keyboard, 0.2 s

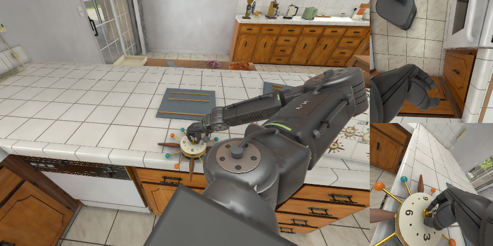R 40 537 456, 0 100 0, -80 0 60, 9, tips 10 24 105, 15 54 105, 6 37 59, -8 33 53, -18 34 48. L -629 434 -556, -65 44 -62, -34 -90 -28, 21, tips 10 -18 104, 17 -47 105, 0 -56 107, -8 -34 51, -18 -31 46. Base. Head -62 43. Camera 604, 0 68 73, 100 0 0

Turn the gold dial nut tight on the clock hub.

R> s1 x9 thumb -2 -12 3 index -2 12 3
